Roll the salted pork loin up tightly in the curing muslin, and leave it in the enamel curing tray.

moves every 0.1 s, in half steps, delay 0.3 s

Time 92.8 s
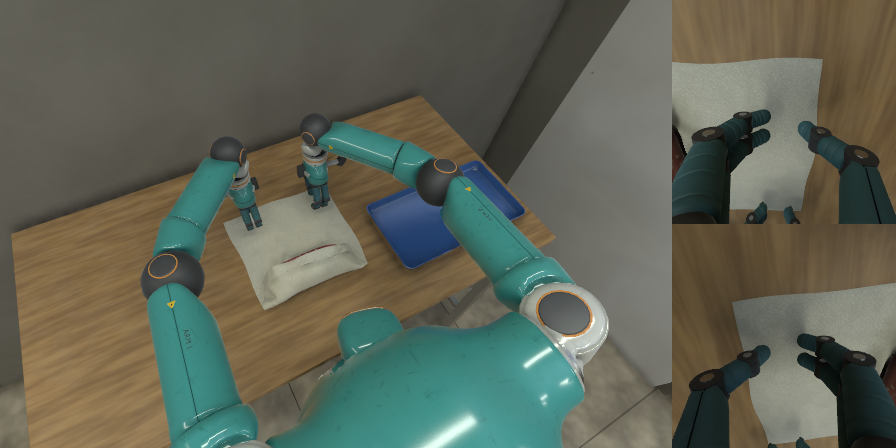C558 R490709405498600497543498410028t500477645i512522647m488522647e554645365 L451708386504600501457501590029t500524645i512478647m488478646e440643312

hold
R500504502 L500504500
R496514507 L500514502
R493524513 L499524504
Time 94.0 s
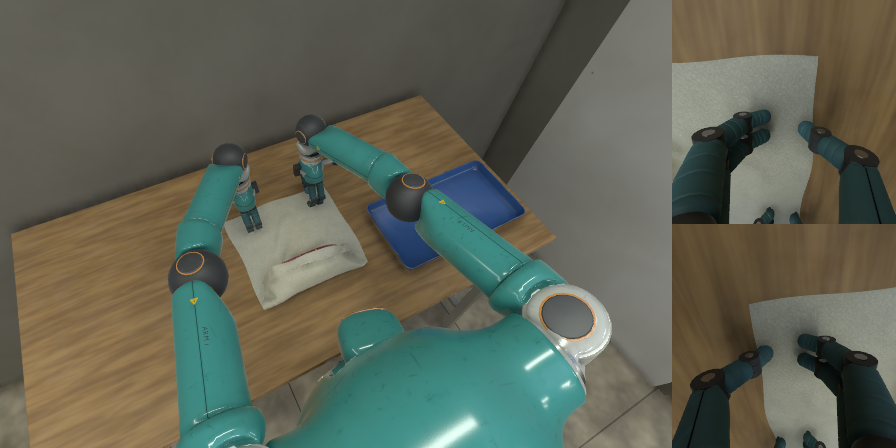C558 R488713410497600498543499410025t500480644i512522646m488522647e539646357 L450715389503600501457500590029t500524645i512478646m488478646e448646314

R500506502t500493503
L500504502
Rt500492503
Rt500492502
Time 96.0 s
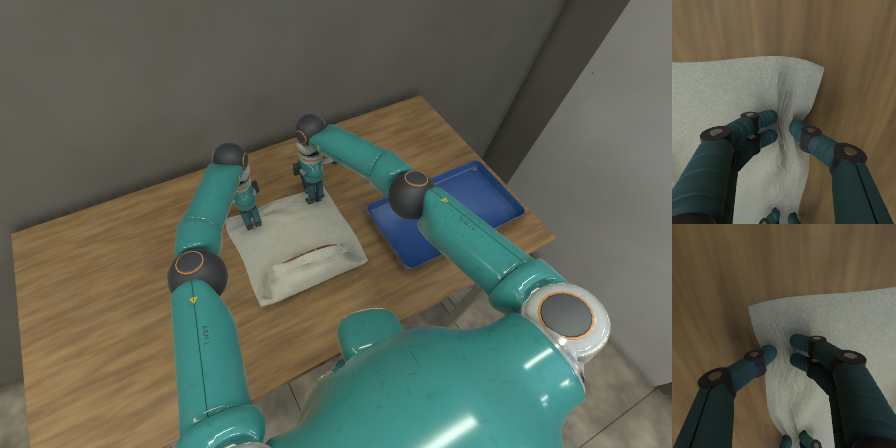C558 R488713411497600499543500410012t500485645i512514647m488513647e541646358 L450715389503600502457500590011t500513646i512486646m488486647e447646314

Rt500504501i500495500m500494500 Lt500495500i500504500m500505500
Rt500504500i500495500m500494499 Lt500495500i500504500m500506500
Rt500505500i500494500m500495499 Lt500495500i500504500m500506499
Rt500506500i500494500 Li500505500m500507499
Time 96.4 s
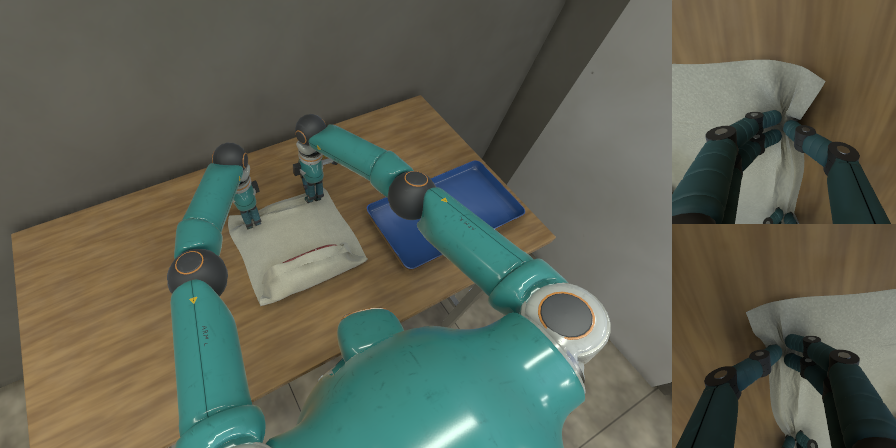C558 R488713410497600498543500410001t500490645i512509647m488506647e541646358 L450715389503600502457500590000t500508646i512490646m488491647e447646314

L498506501i500505500m500502499
Rt500504498i500496498m500496498 Lt500499500i500506500
Rt500511494i500490495m500491496 Lt500498499i500504499m500503498
Rt500516491i500486493m500487494 Lt500492496i500505497m500508497
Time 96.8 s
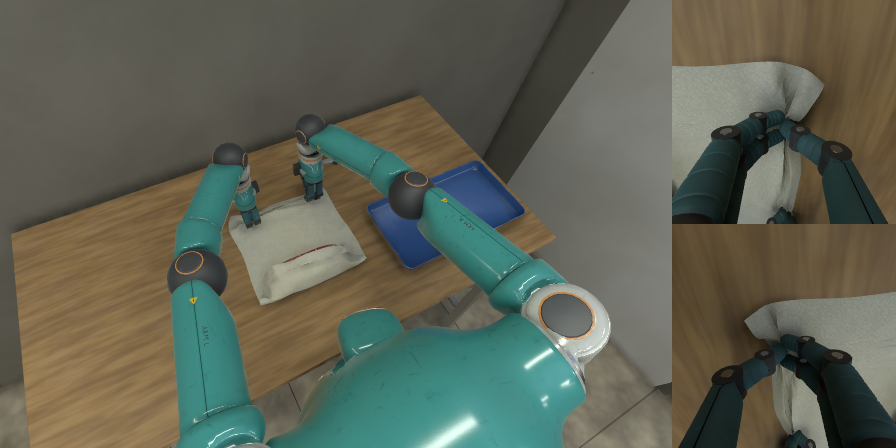C558 R488713410497600498543500410000t500494646i512504647m488502647e541646358 L450715389503600502457500590000t500503646i512493647m488493648e447646314

Rt500517491i500485493m500487494 Lt500486493i500510495m500512495
Lt500482490i500513493m500516493
hold
Lt500487492
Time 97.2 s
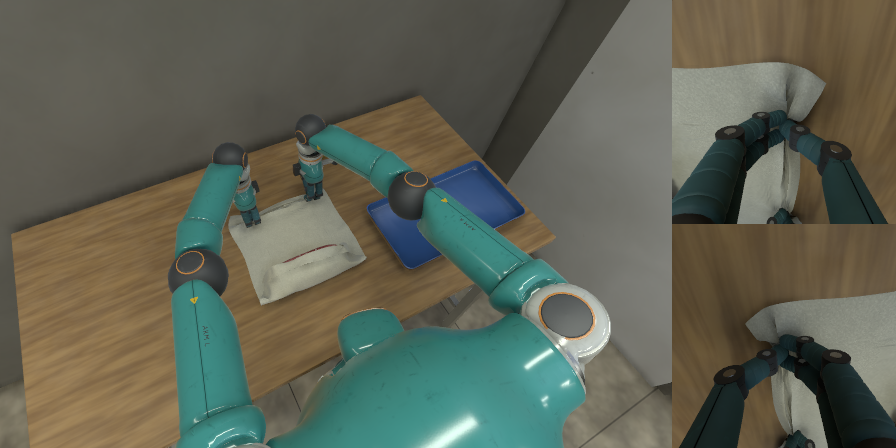C558 R488713410497600498543499410000t500496645i512503647m488500646e541646358 L450715389503600501457500590000t500503646i512495647m488494647e447646314

Lt500488493
Rm500487493 L496506501500500500500
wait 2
R501502502 L498500501
R501496502 L498492501
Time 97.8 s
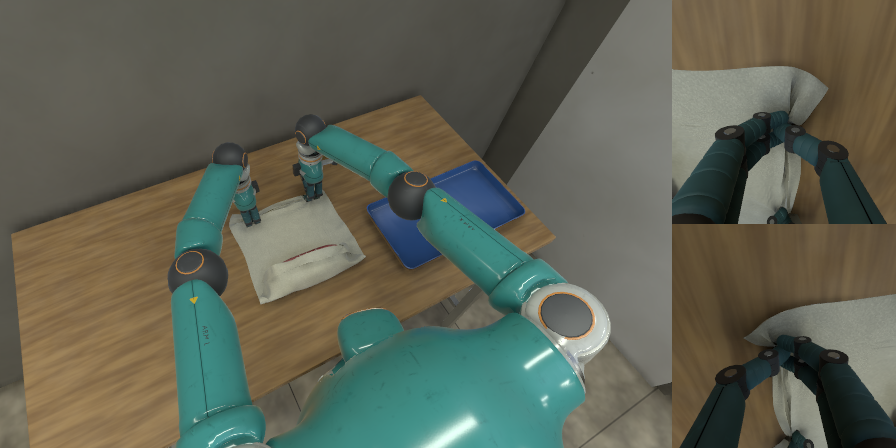C558 R488713410497600498543499410000t500498645i512501646m488500647e541646358 L450715389504600502457500590000t500497643i512497646m488496647e447646314

R500490502 L498484501
R498484500 L500478502
R499482498 L502478500
R500484498 L502480499
R499488498 L502484500
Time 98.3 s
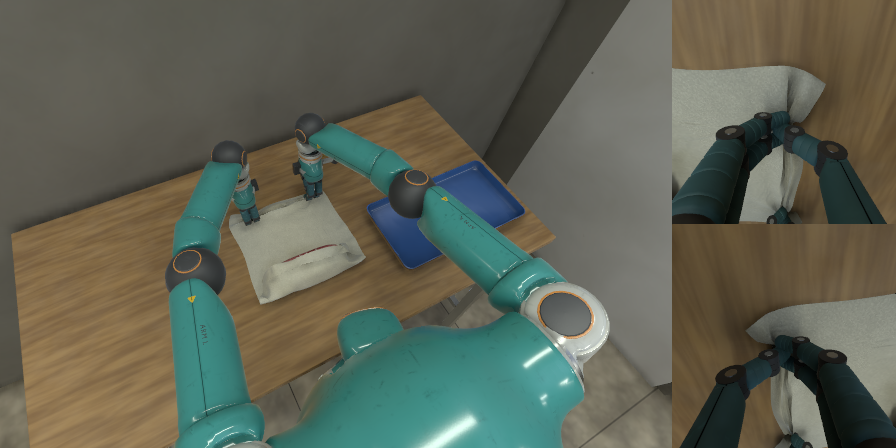C558 R487712410497600498543499410000t500498644i512499645m488500646e541645358 L450713389503600502457500590000t500497643i512498645m488498646e446645314

R498492500 L502488500
Rt500497501i500505501m500504500 L502494500t500508502i500497501m500498500
hold
Rt500497501
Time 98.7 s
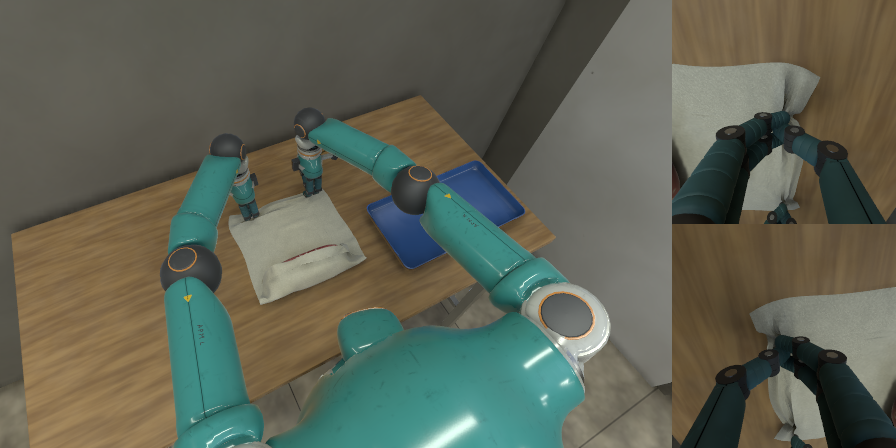C558 R487708410497600498543499410000t500498644i512499645m488500646e542643359 L450708390503600502457500590000t500497643i512498645m488498646e445642314

Rt500499500i500502500m500500499 Lt500500499i500503499m500504498
Rt500498500m500499500 Lt500502501i500501500m500502499
Lt500505502i500498501m500499500
Rt500499500m500499500 L500504498
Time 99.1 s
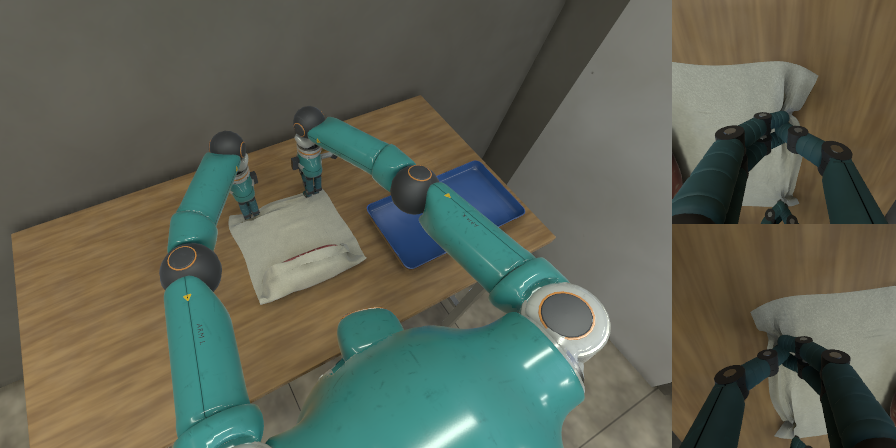C558 R487708410497600498543499410000t500497644i512502646m488504646e542643359 L450707390503600502457500590000t500499642i512498645m488498646e446642314

R500504498t500499500 L500506498
Ri500502501
Ri500503501 Lt500505501i500497501
Lm500498501
hold
Rt500498500
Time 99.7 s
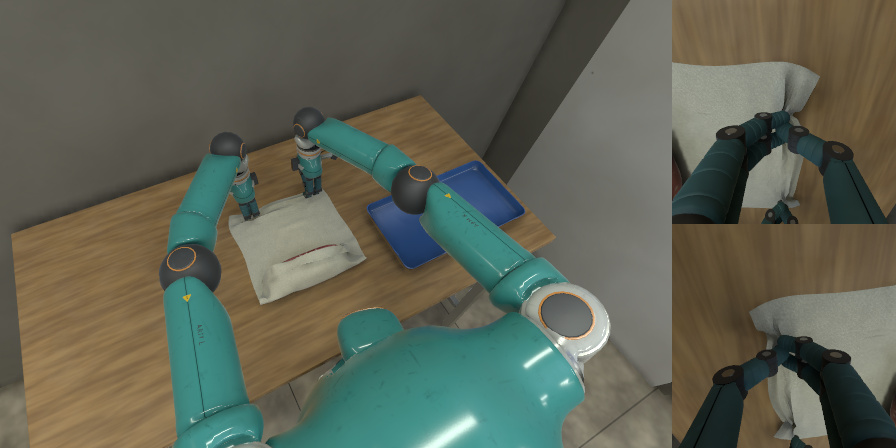C558 R487708410497600498543499410000t500497644i512501645m488503646e542643359 L450708389503600502457500590000t500500642i512498645m488498646e445642314

Lt500505502
Li500496502m500497501
Li500495502
R500498500t500495500i500507501m500503500 L500498500t500509502i500492502m500494501
R500496500t500486501i500516502m500512501 L500496500t500518503i500483503m500484502
R500492500t500478502i500519502m500519501 L500492500t500526503i500480502m500481502
R500490500t500481501i500520501m500519500 L500490500t500521502i500480501m500480501
R500492500i500512500m500512500 L500492500t500511500i500488500m500488500
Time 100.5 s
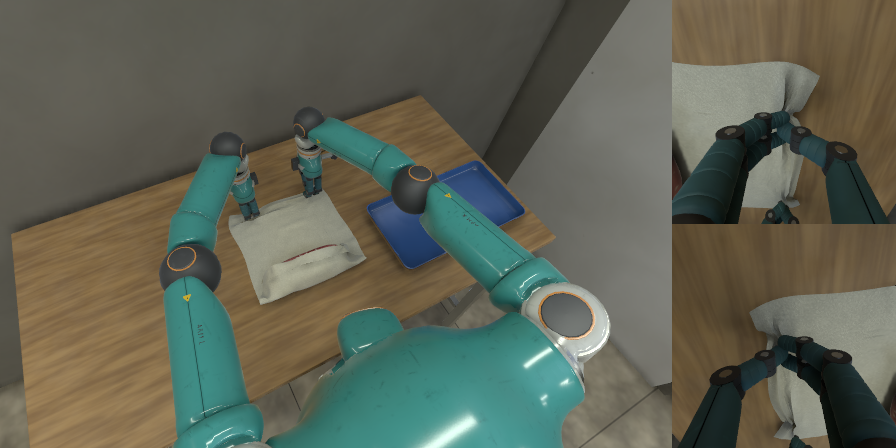C558 R487708410497600498543499410000t500494643i512504646m488504646e542643359 L450707390503600502457500590000t500503641i512496646m488496646e445642314

R498496500t500496500 L502496500t500504500i500494500
R499502498i500502500 L502502500t500500501i500499500m500498500
R497508497t500501500 L504508501t500499501
R498514500i500499500 L502512500i500501499m500501499
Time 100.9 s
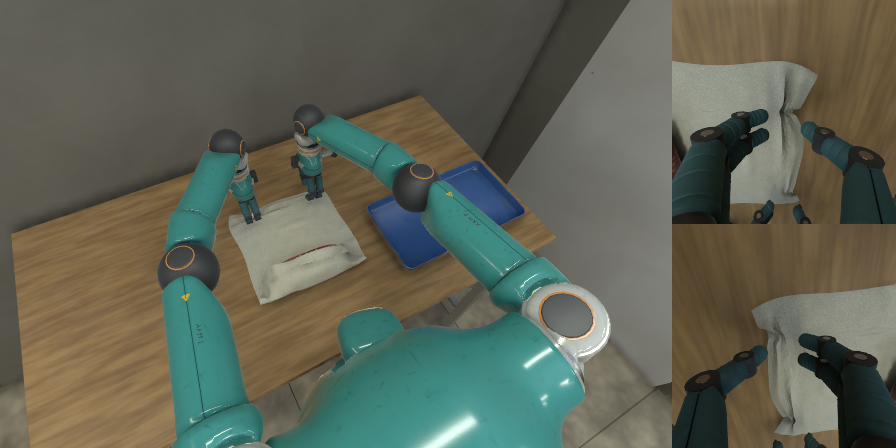C558 R487706410497600498543499410033t500473645i512524647m488523647e543642360 L450706390503600502457500590035t500527644i512475648m488475647e445641314

R498514500 L502512500t500499500
R498510500t500501501 L502510500t500499500
R499506498 L502508500i500501500
R500504500t500501501i500499500m500499500 Lt500499500
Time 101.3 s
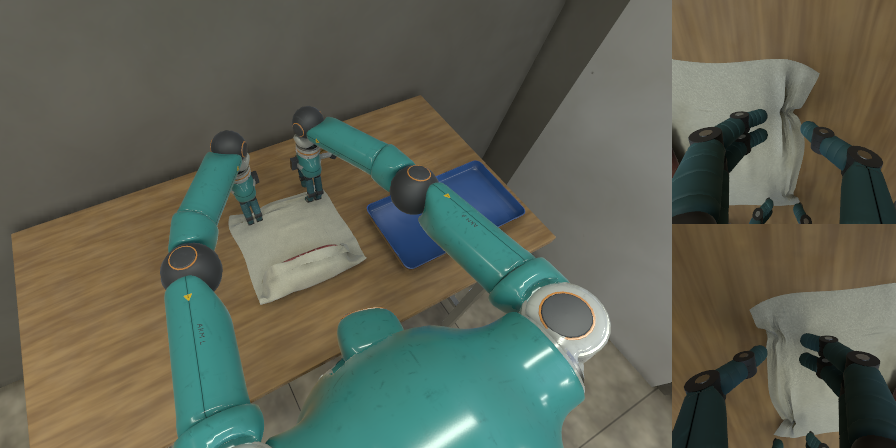C558 R486707410497600498543499410034t500474645i512525647m488524647e541643359 L451707390503600502457500590035t500526645i512474647m488475647e446642314

Rt500501500 L500502502t500499500i500501500m500501500
hold
hold
hold
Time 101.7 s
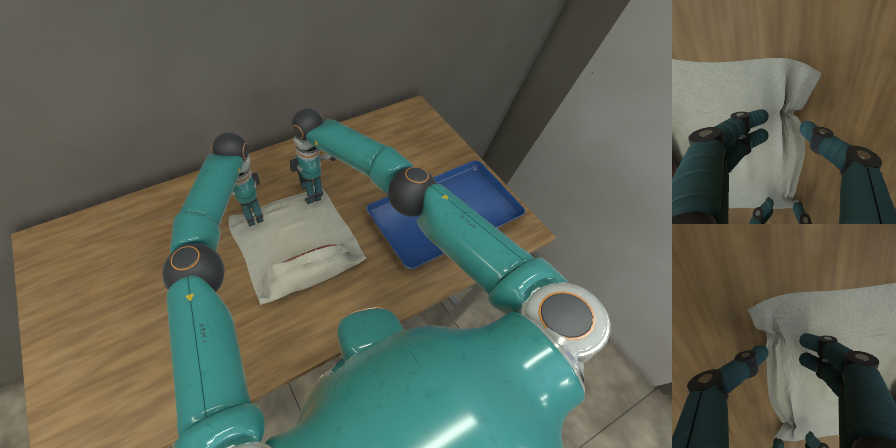C558 R486709410497600498543499410033t500474646i512524647m488524647e541644358 L451708390503600502457500590033t500526645i512476647m488476646e446642314

hold
hold
R500498500 L500498500
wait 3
R500504500 L500504500
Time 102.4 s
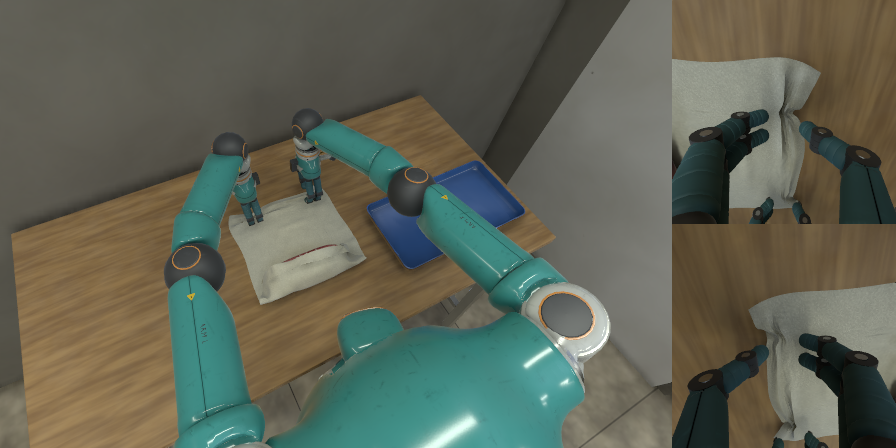C558 R486709410497600498543499410031t500475646i512524647m488523647e540643358 L451708390503600502457500590032t500525645i512476647m488477646e447642315

R500516500 L500516500
R500526498 L500526500
R499530498 L500530500
R498524500 L500524500
R498516500 L500518500
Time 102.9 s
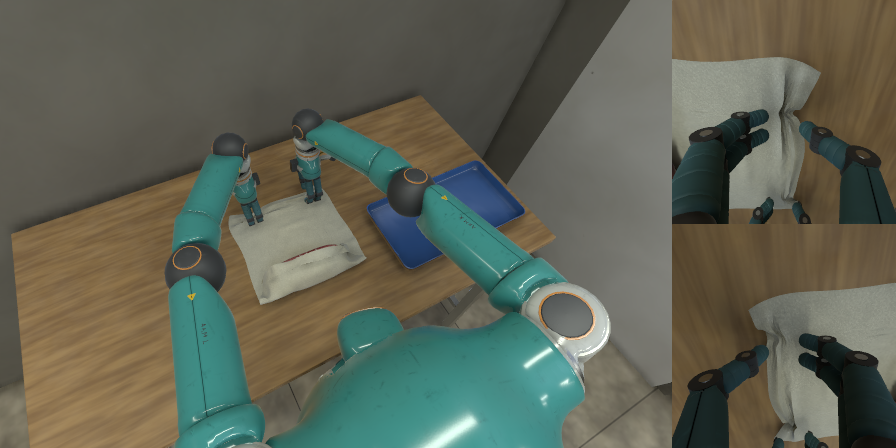C558 R486710410497600498543499410031t500475646i512524647m488523647e540644357 L451709390503600502457500590032t500525645i512476647m488477646e447643315

R500514498 L500512500
R500510500 L501510502
L501508504
R500508500
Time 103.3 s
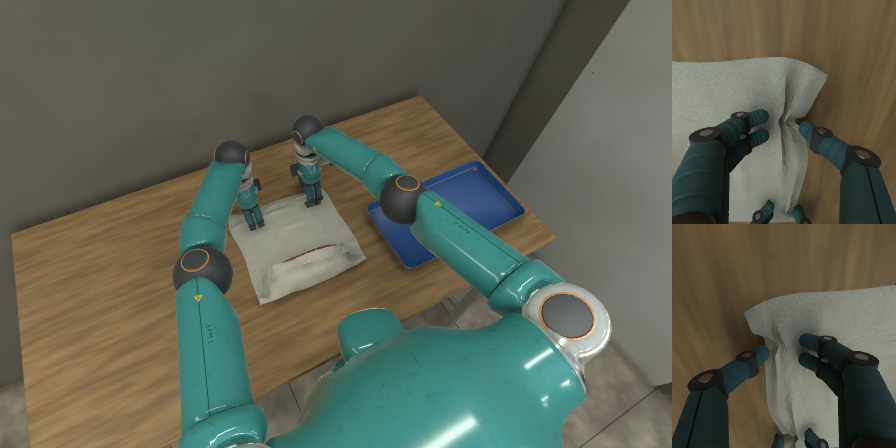C558 R486713410497600499543500410030t500476645i512524647m488523647e536645354 L451714390503600502457500590032t500525645i512476647m488477646e450645315

Rt500499501
R500506500 L499506504
hold
Li500500501
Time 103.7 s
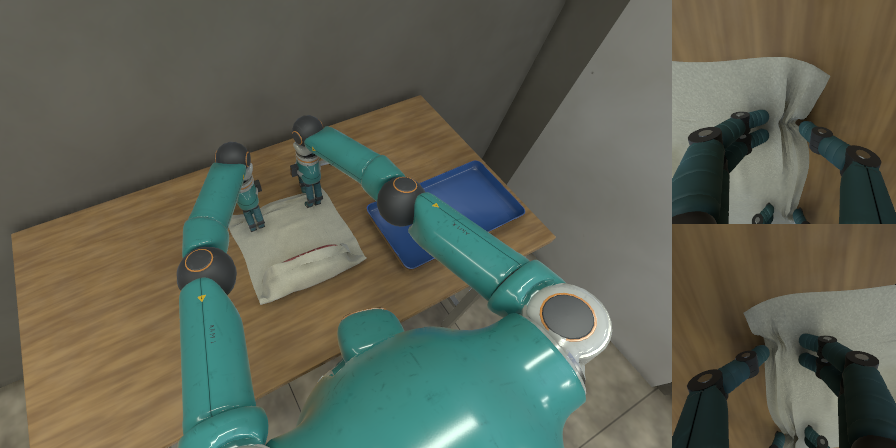C558 R486713410497600499543500410030t500476645i512524646m488523647e535645354 L451715390503600501457500590031t500525645i512476646m488477646e451646315

Lt500500501
Rt500498501i500499500
hold
Re518504512 L500506502i500501501
Rt500504501i500495500m500495500 Lt500495500i500505501m500505500
Rt500504500 Li500505500
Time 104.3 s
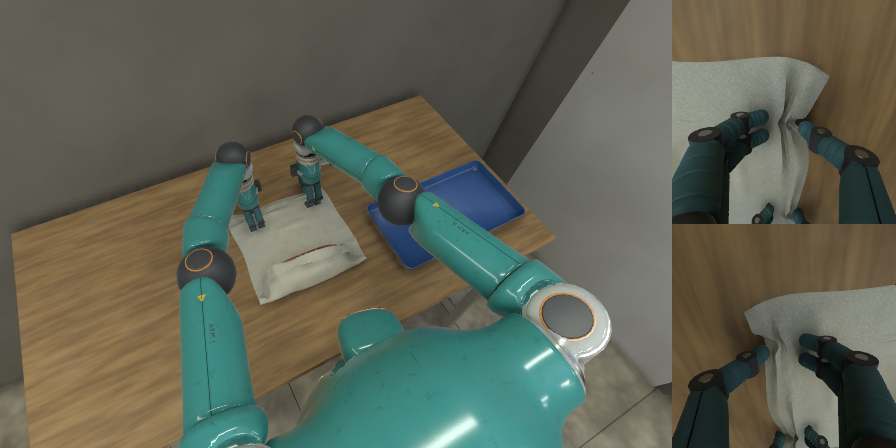C558 R486713410497600499543500410030t500476645i512524647m488523647e535645354 L451715390503600501457500590031t500524646i512476646m488477646e450646315

Rt500505500i500495500m500495500 Lt500494500i500505500m500505500
Rt500506500i500495500m500495500 L500506502t500494500i500505500m500505500
Ri500495500m500495500 Lt500494500i500505500m500505500
Rt500506500i500494500m500495500 Lt500494500i500505500m500505500
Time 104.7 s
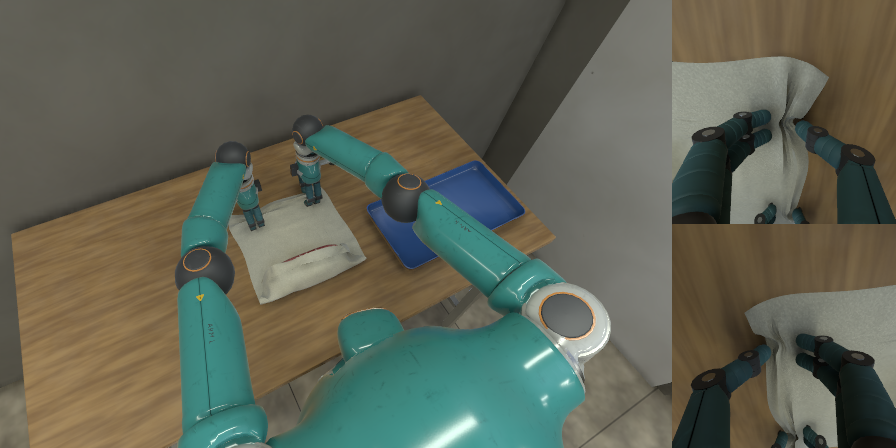C558 R486713410497600499543500410025t500478646i512520647m488519647e537645356 L451715390503600501457500590024t500520646i512479646m488480646e450646315

Rt500506500i500494500m500495500 Lt500494500i500505500m500505500
Rt500506500i500494500m500495500 Lt500494500i500505500m500505500
Rt500506500i500494500m500495500 Lt500494500i500505500m500505500
Rt500506500i500494500m500495500 Lt500494500i500505500m500505500
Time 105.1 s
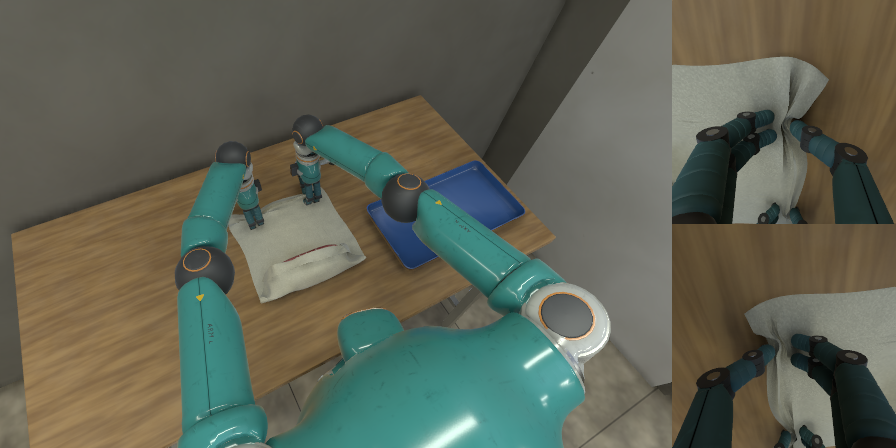C558 R486713410497600499543500410015t500482646i512515647m488514647e537645356 L451715390503600502457500590013t500514646i512482647m488486647e450646315

R500508498t500506500i500494500m500495500 Lt500494500i500506500m500505500
Rt500506500i500493500m500494500 Lt500494500i500506500m500505500
Rt500506499i500493499m500494499 Lt500495500i500503500m500506500
Rt500507499i500493499m500494499 Lt500496499i500500499m500507499
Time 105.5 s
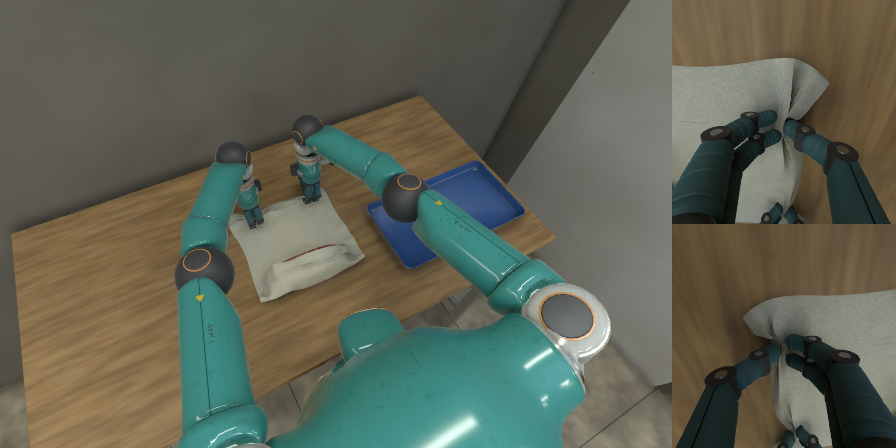C558 R486713410497600499543500410004t500488646i512510647m488509647e537645356 L451715390503600502457500590004t500508646i512485647m488490647e450646315

Rt500503499i500497499m500498499 Lm500508499
Rt500510496i500492497m500493497 Lt500493497i500505499m500507497
Rt500516492i500487494m500488494 Lt500487493i500510497m500511494
Rt500518490i500485493m500486493 Lt500481490i500514495m500515492
Lt500482490
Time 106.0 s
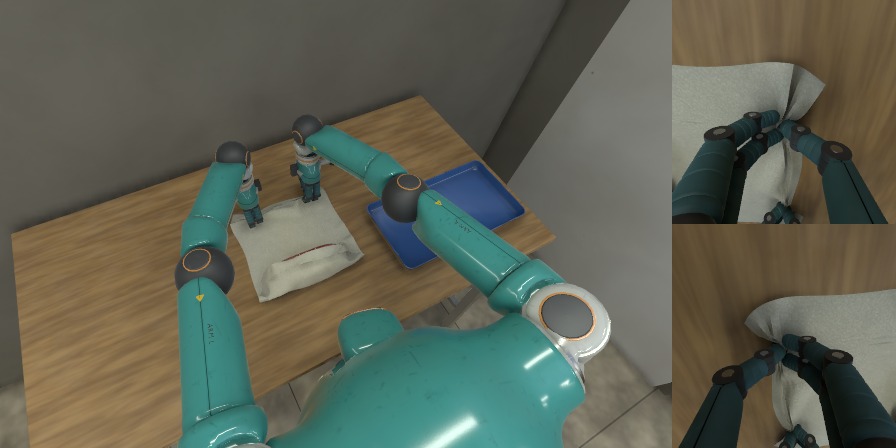C558 R486713409497600498543500410000t500493647i512506648m488505647e537645356 L451715390503600502457500590000t500505647i512487646m488493648e450646315

hold
hold
R503490495 L501492494
R507470487500500502500 L506474485
R515442479 L508446477
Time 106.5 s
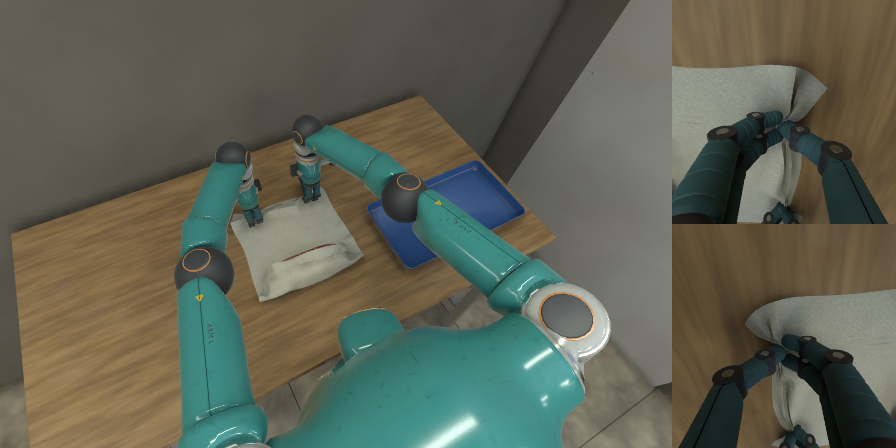C558 R486713409497600498543499410000t500494646i512506647m488504647e537645356 L451715390503600502457500590000t500503646i512491646m488492647e450646315

R518424467 L512428468
R522416460e563470528 L514422460
R523418456e557470520 L517424457
R524424450e555470517 L521428454
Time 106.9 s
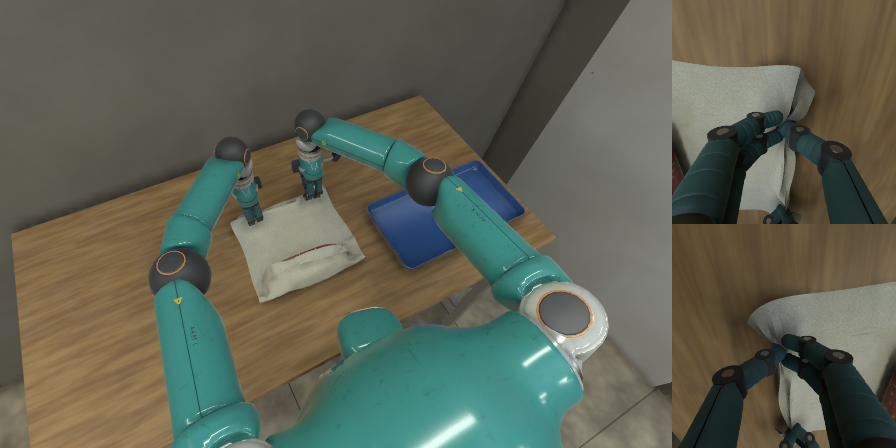C558 R488705406496600499543500410000t500494646i512506647m488504647e550643364 L452707387503600502457499590000t500503646i512491646m488493647e441643312

R529432441 L528434445
R533442432 L530444435
R537450424 L531452429
R540464419 L535464424
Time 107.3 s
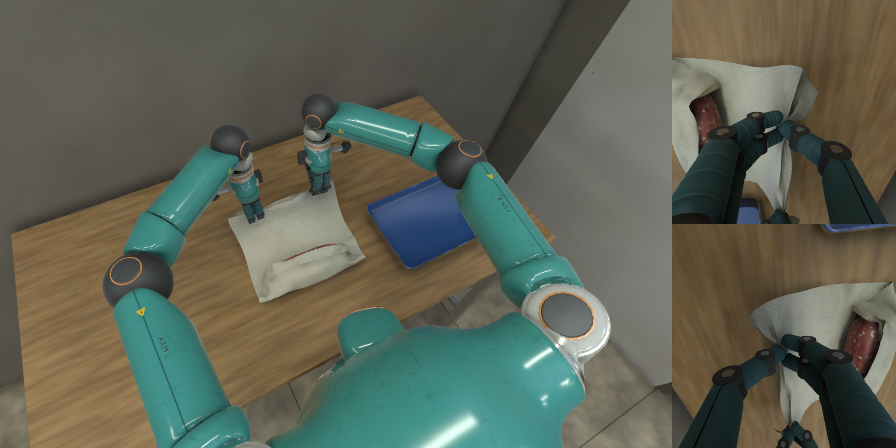C558 R492689398496600499542501409000t500494646i512505647m488504647e563636369 L456692379503600502457499590000t500503646i512491646m488493647e430634306

R541476417 L538476421
R541490413499498498500 L541488417
R542502411 L541500417
R541520413 L538516419
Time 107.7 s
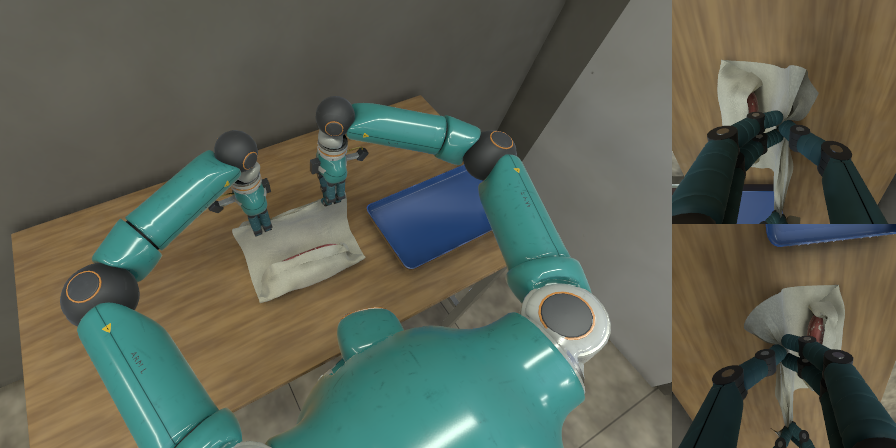C558 R500678382496600499542501409000t500494646i512505647m488504647e576631371 L463681364503600503457499590000t500503646i512491646m488493647e421629299

R538534419 L537530423
R534552426 L534548428
R530566435 L530560437
R524578450 L524572452
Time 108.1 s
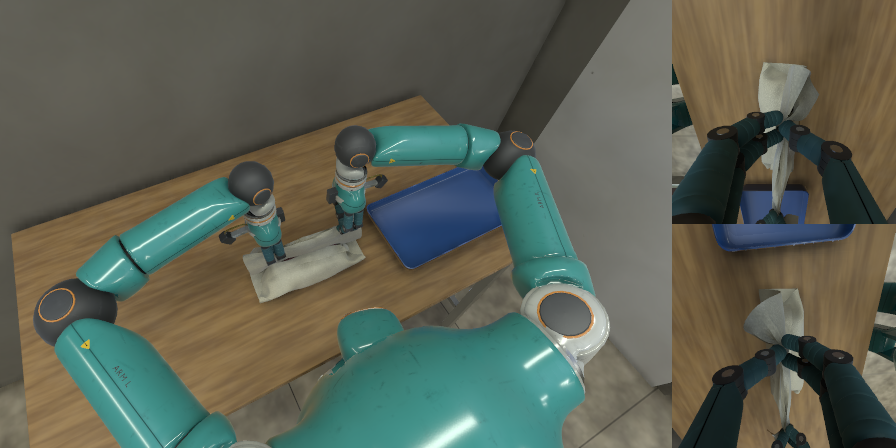C558 R510679361496600499543501410000t500494646i512505647m488504647e585631371 L472681344503600503457499590000t500503646i512491646m488493647e415629293

R520586462 L519580463500502500500
R513588470 L515582473
R510584478 L512578476
R505566489 L505560487
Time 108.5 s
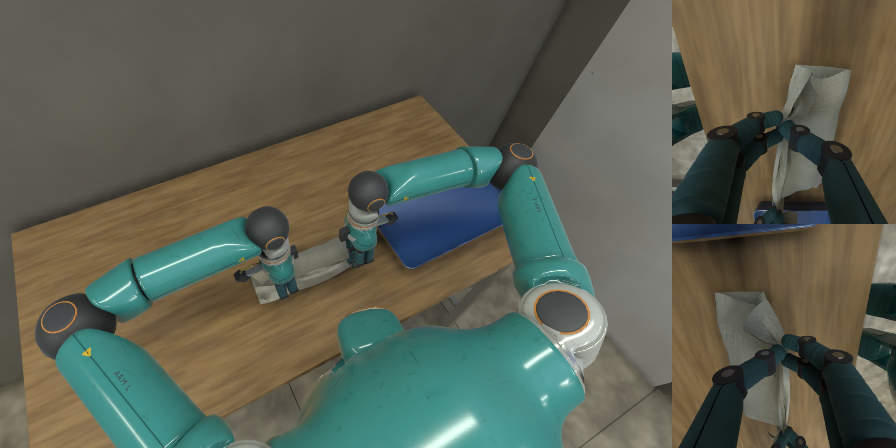C558 R516694348496600498543500410000t500494646i512505647m488504647e590639371 L478695332503600502457499590000t500503646i512491646m488493647e413635290

R500546498 L501540494
R500524502 L500522498
hold
hold
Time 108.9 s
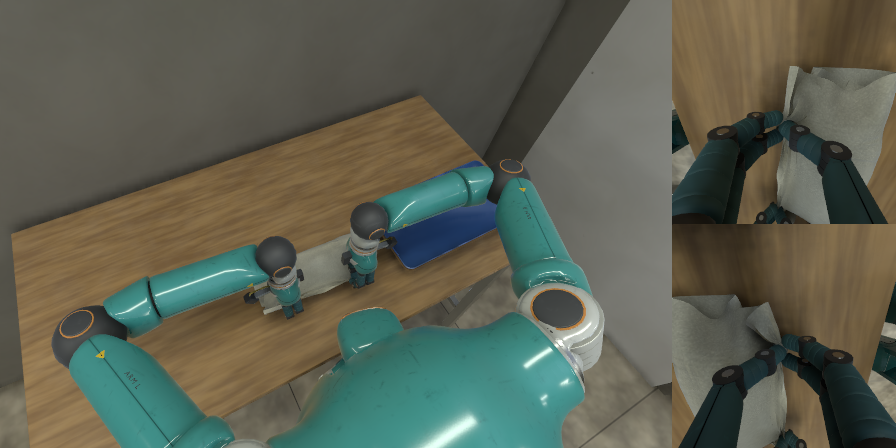C558 R517709344496600498543500410000t500494646i512505647m488504647e591649369 L480709328503600503458499591000t500503646i512491646m488493647e413645289

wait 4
R500502498t500513493i500489495m500491495 L500502498498500500500t500487493i500507497m500511495
R503502497499500498500t500494499i500507500m500509500 L501504496t500507499i500492500m500494499
R503502495t500478500i500527500m500528500 L503504495498500500500t500527500i500477501m500480500
R503502495498500500500t500466500i500534499m500533500 L504504493498500500500t500533500i500470501m500473500
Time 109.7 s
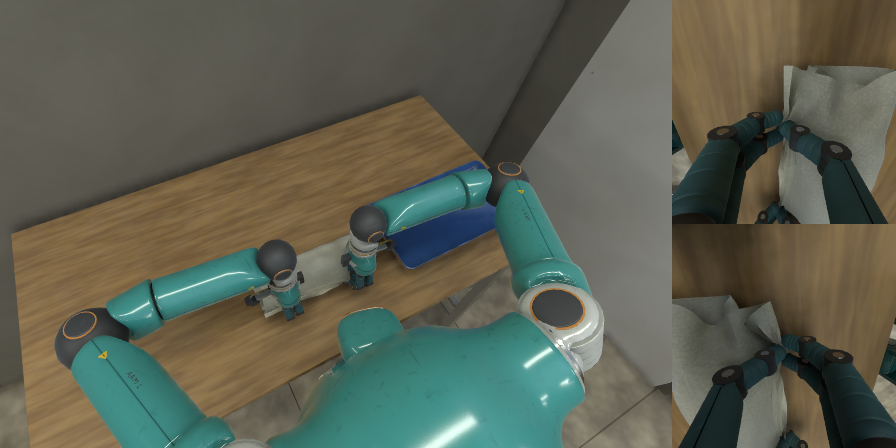C558 R517711345496600498543500410000t500494646i512505647m488504647e591651369 L480711328503600502458499591000t500503646i512491646m488493647e413647289

R501502494498500500500t500470500i500528499m500526500 L503502495498500500500i500475500m500476500
R504502493496500499500m500516499 L503504495499500498500t500518499m500482499
R504502493t500494500m500508500 L503504495499500498500t500513499
R504502493496500499500 L504504493496500499500t500510499i500498500
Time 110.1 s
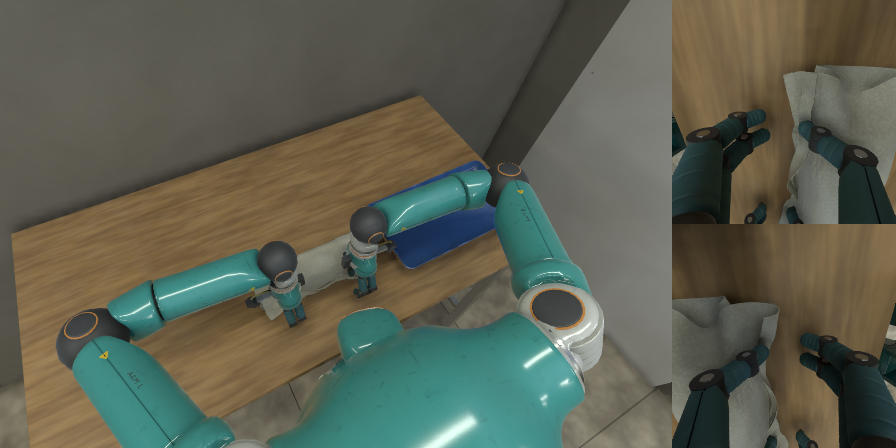C558 R518712344497600497543498410043t500469646i512530647m488529647e591651369 L481712326504600501458501591041t500529646i512469647m488473647e413647289

R508502483493500496500i500501500 L508508483491500496500t500507500
R513504472489500493500 L512510474487500495500
R517502463485500492500 L517508463485500494500t500500501
R520500458485500492500 L520504458485500492500t500496500
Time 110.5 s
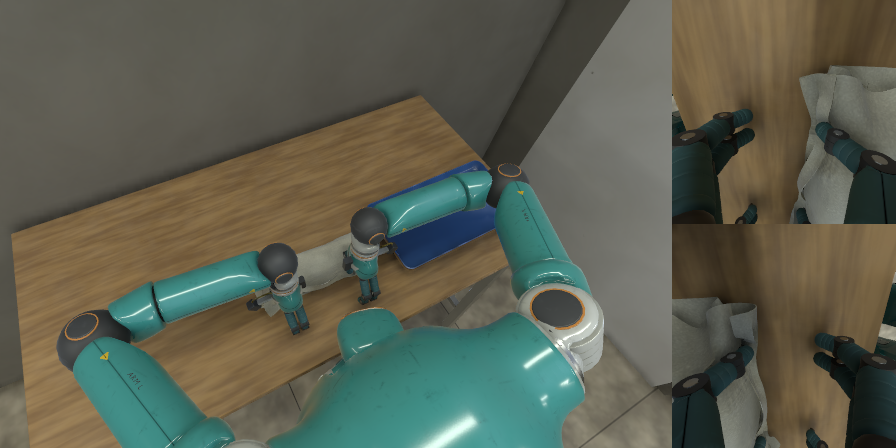C558 R519712342498600494543495410064t500459646i512540646m488540647e591652369 L481713324505600498458504591067t500544645i512459646m488460646e413648288

R521494456485500492500 L521498454485500492500t500495500
R518484459487500495500 L519490455485500494500t500494500
R511456472 L514462466491500496500t500494500
R501432488500500500500e489456512 L504434482t500497500
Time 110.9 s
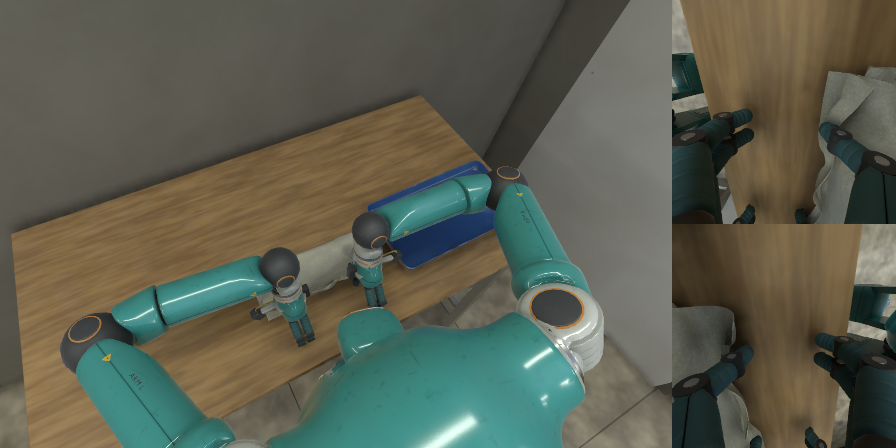C558 R523712333503599484543484411064t500459646i512540646m488540647e591653368 L485713317510599489458514590070t500546645i512459646m488460646e413650288

R471432511512500503500e464448512 L471428499506500501500t500500501e477444484
R441446531519500505500 L441440513513500505500t500501500
R427452540523500506500 L425448521519500507500
R426460544523500506500 L420454524519500507500
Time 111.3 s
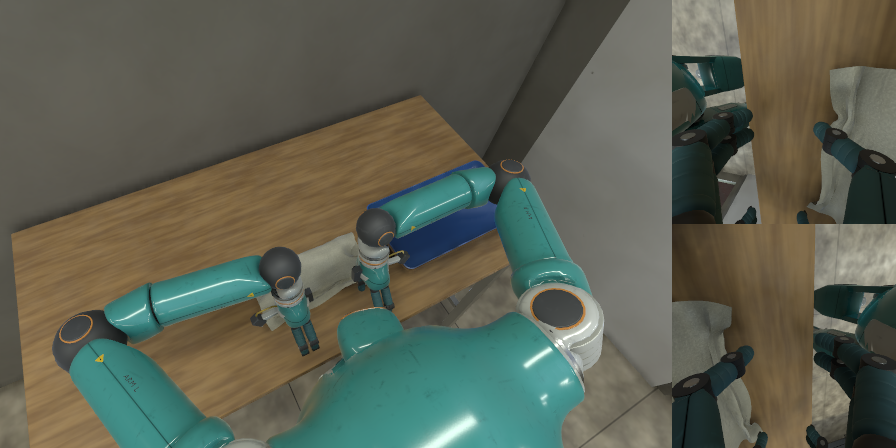C558 R524702328504598481543481411064t500459646i512540646m488540647e591649369 L487704311512598485459519589064t500540645i512459646m488460646e412647288

R424480550517500506500 L418456524517500506500
R425502554 L417462521514500503500
R429516557 L411472518511500498500
R434518552 L408480515505500495500
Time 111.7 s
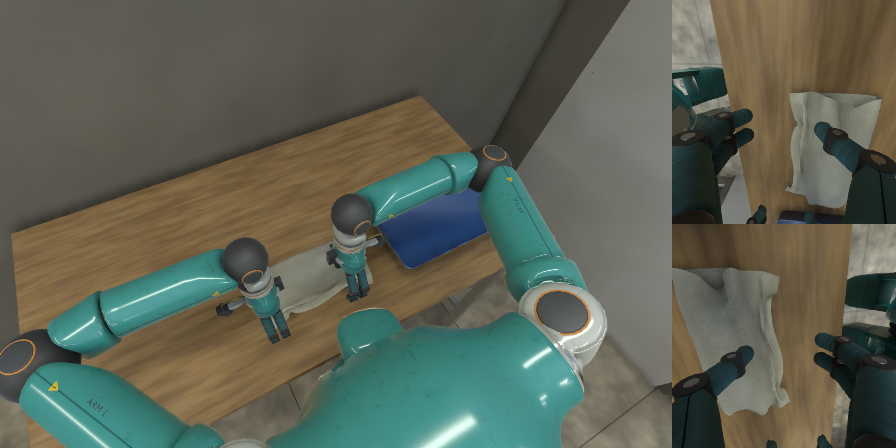C558 R509692338500600497543498410064t500459646i512540646m488540647e578641371 L471692316508600498458505591065t500541645i512459646m488460646e404636277

R449514541 L409482511504500493500
R466508529 L417486511504500493500
R484504515 L436488509503500495500
R495502503 L459492507
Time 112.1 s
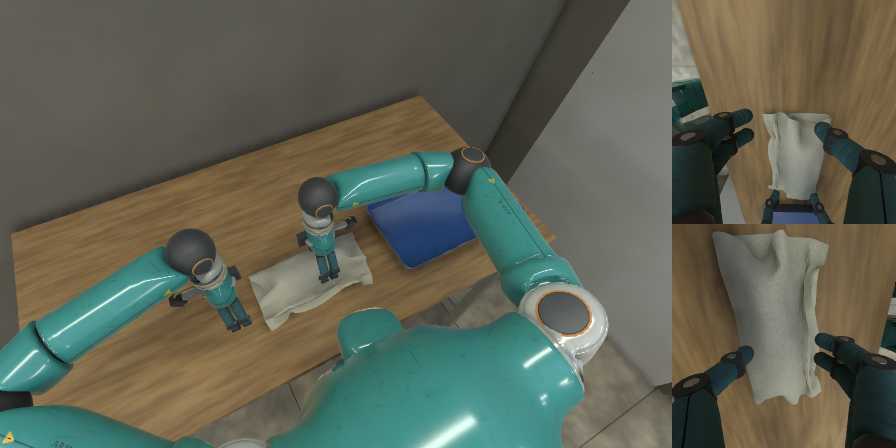C558 R495695348500600499543499410064t500459646i512540646m488540647e568641369 L454687319509600504458500591065t500541645i512459646m488460646e398630261

L478496505
L494500501
hold
hold
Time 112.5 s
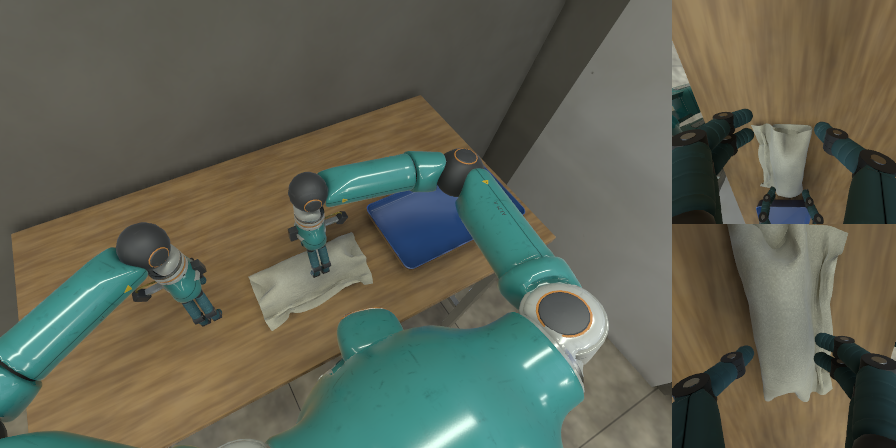C558 R491696352500600499543499410064t500459646i512540646m488540647e564641369 L439684321513599506458500591065t500541645i512459646m488460646e396628252

R498502501t500496500i500504500m500504500
R495502503t500487500i500513500m500513500
R493504504t500481500i500519500m500519500
R493502504
R493502504500498500500t500491499
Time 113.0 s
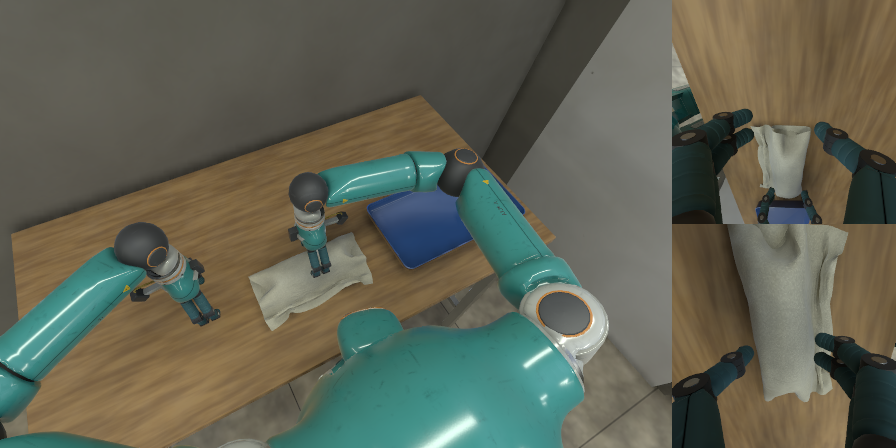C558 R490696352499600499543500410066t500458646i512541646m488541647e564641369 L439684321513599506458500591065t500541645i512459646m488460646e396628251

R495506505
R498526501
R500546500
R500556500
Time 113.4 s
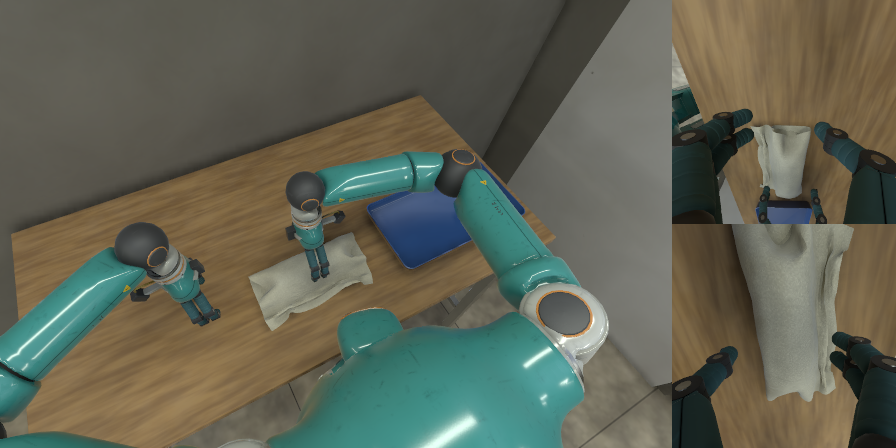C558 R489696353499600499543499410100t500441646i512558647m488558647e563641368 L439684321513599506458500591065t500541645i512459646m488460646e396628251

R500556500
R500550498
R500540498
R500522500
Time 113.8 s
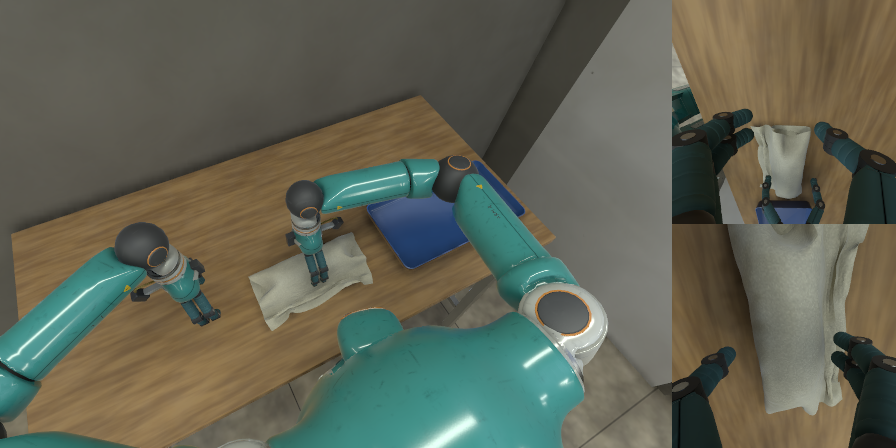C558 R489705353500600499544499410104t500439645i512560646m488560647e563646368 L439684321513599506458500591065t500541645i512459646m488460646e396628251

hold
hold
hold
Rt500511500i500491500m500493500
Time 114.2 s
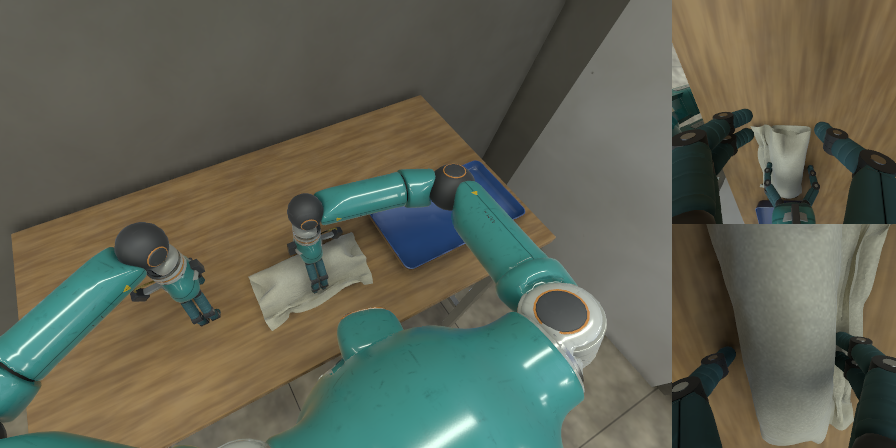C558 R489713353500600499544499410104t500439645i512560646m488560647e563650367 L439684321513599506458500591065t500541645i512459646m488460646e396628251

Rt500515500i500488500m500489500
Ri500488500m500489500
Rt500506500i500488500m500489500
Ri500488500m500489500
Rt500503500i500488500m500489500
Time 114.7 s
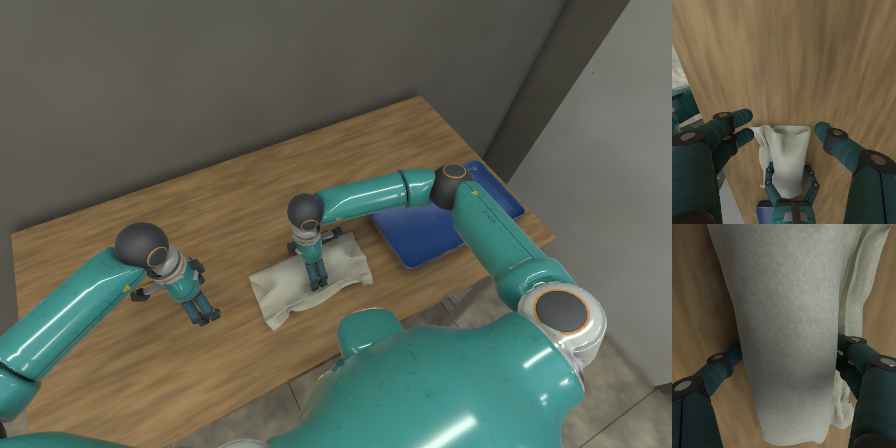C558 R489713353499600499544499410089t500447645i512553646m488554647e563650367 L439684321513599506458500591065t500541645i512459646m488460646e396628251

Rt500506500i500495500m500489500
Rt500508500i500495500m500495500
Rt500497500i500495500m500500499
R500500500i500495500m500500499
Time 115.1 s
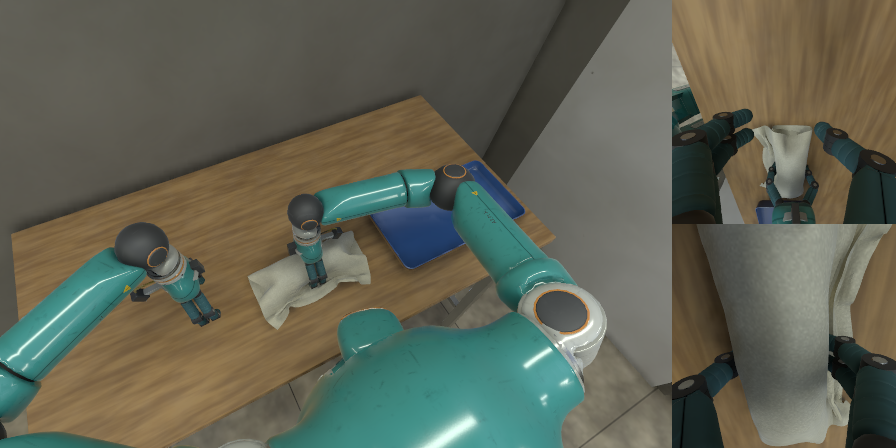C558 R489713353499600499544499410071t500453645i512541647m488542647e563650367 L439684321513599506458500591065t500541645i512459646m488460646e396628251

Rt500501500i500499500
Rt500512499i500494499m500494499
Rt500521498i500487498m500487499
Rt500525496i500482497m500482498
Rt500525496i500481497m500481498
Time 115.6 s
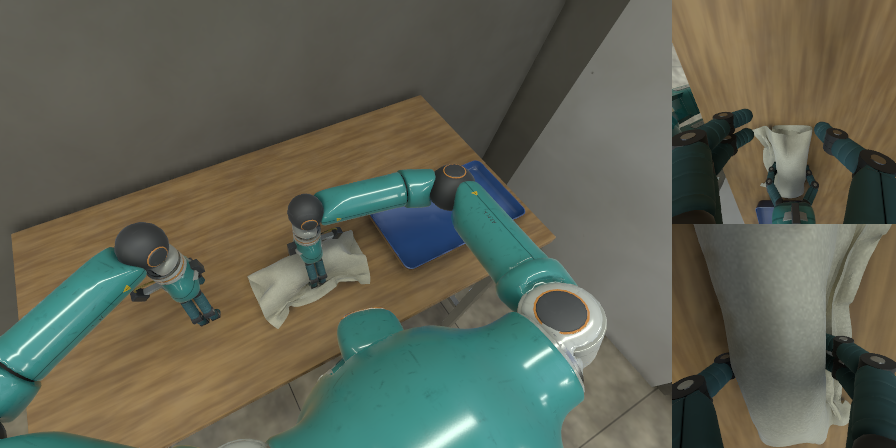C558 R489713353499600499544499410072t500452645i512540647m488542646e563651367 L439684321513599506458500591065t500541645i512459646m488460646e396628251

Ri500480497
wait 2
R500486500
R500472500
R501458502m500480498
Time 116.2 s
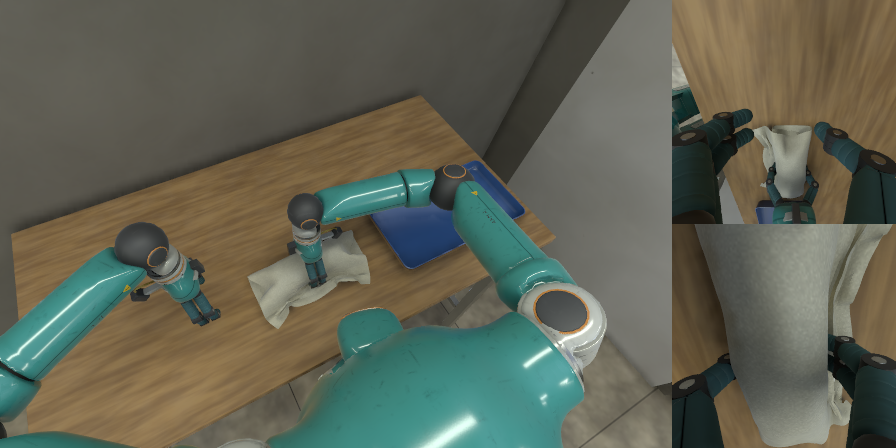C558 R489713353500600499544499410068t500457645i512541647m488542646e563651367 L439684321513599506458500591065t500541645i512459646m488460646e396628251

R503446503
R507434506
R512426509
R522422518
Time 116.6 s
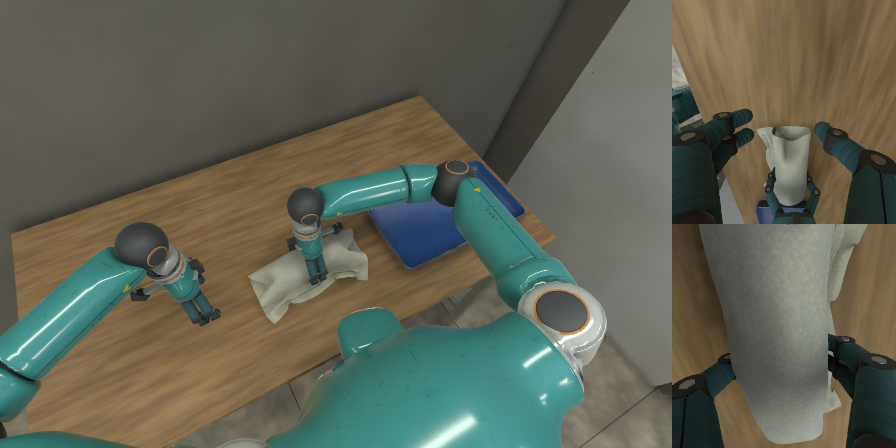C558 R489708353500600499544499410068t500457645i512541647m488543647e563648367 L439684321513599506458500591065t500541645i512459646m488460646e396628251

R537426527
R560450541
R578480552
R586496560500498500500
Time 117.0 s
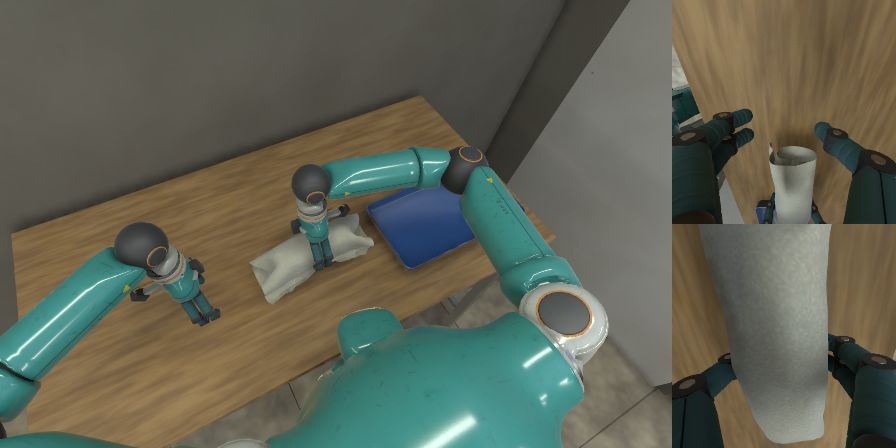C558 R493692356499600499544500410068t500457645i512541647m488543647e566640369 L439684321513599506458500591065t500541645i512459646m488460646e396628251

R586498560
R585498557
R585498557500498500500
R584500559
